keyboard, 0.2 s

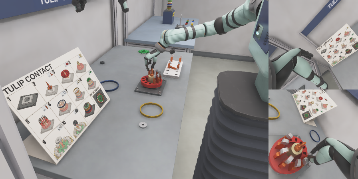R 92 469 1019, -2 100 2, -98 -2 -19, 0, tips 14 31 105, 14 48 105, 6 38 53. L -68 62 449, 0 100 0, 99 0 -17, 81, tips 13 10 103, 18 -89 104, 3 -89 105. Base. Camera 563, 0 51 86, 100 -1 0

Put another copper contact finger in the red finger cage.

R> f1 w1
